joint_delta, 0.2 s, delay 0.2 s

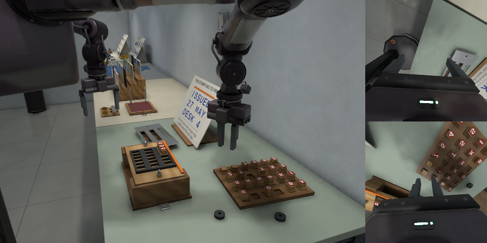R joints 92 46 -113 98 -68 -2 130, 472 -230 868, 0 0 -100, 19 -98 0, 28. L joints 89 69 -109 130 -75 -13 52, 330 256 891, 0 0 -100, 99 -13 0, 110. Torso joints 758. Base. Camera -87 -661 1203, 63 69 -36, 74 -67 -1

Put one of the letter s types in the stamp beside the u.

R465483523309501545628500 L503501502502496503502500 T498 B500500500
